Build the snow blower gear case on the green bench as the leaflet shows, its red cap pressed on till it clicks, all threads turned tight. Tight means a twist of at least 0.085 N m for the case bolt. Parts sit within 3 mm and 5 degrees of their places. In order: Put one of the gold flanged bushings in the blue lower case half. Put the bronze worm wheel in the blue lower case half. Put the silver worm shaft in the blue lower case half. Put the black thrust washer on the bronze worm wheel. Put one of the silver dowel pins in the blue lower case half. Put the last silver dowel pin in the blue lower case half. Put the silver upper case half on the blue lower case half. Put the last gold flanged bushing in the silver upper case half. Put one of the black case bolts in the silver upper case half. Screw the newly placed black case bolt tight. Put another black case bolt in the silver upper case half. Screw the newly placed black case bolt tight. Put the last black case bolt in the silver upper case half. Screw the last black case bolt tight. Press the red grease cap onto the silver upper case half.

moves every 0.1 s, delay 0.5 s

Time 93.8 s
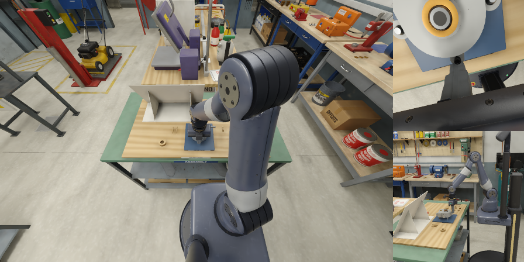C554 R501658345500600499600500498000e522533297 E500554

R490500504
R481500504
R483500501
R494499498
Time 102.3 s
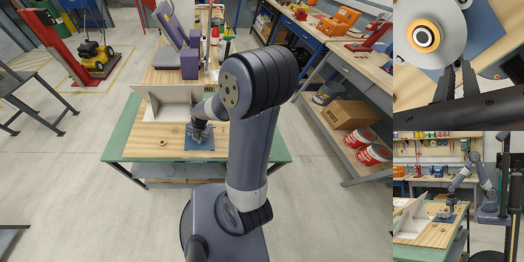C554 R502658346500600500595500469014e523533297 E500554

R498500499500533499500
R496500498500553499500
R496500499500555500500
R496500500500556500500
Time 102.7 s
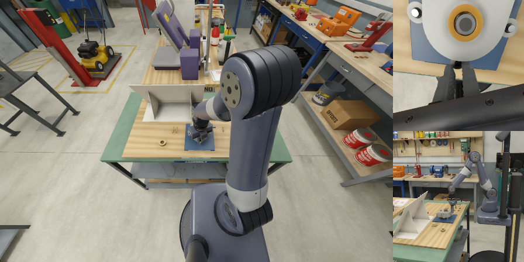C554 R504658346500600500586500551014e523533297 E500554

R496500500500556500500
R496500501501557500500
R497500501501549501510
R499500500500509501505
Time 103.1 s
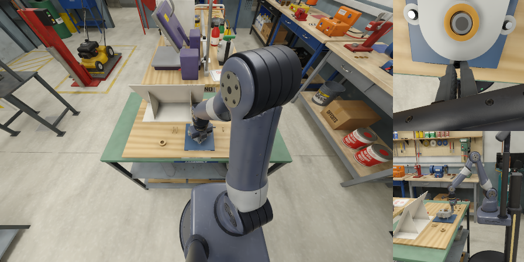C554 R503658346500600500596500527009e523533297 E500554

R502500499500468501500
R503500499500448501500
R504499498500444500500
R505499499500444500500
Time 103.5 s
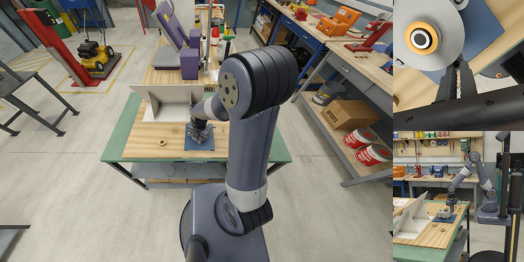C554 R502658346501600500584499446009e522533297 E500554

R505499500500446500500
R504500501500455500500
R503500501500468500500
R501499500500492500500
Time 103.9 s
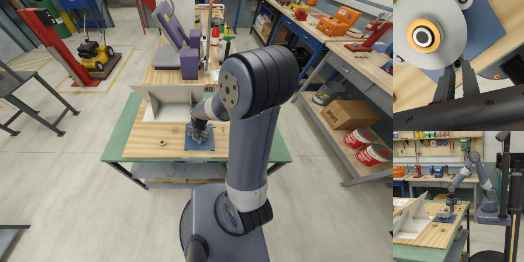C554 R502658346500600500591500459014e523533297 E500554

R499499500500514500487
R499499500500515500500
hold
hold
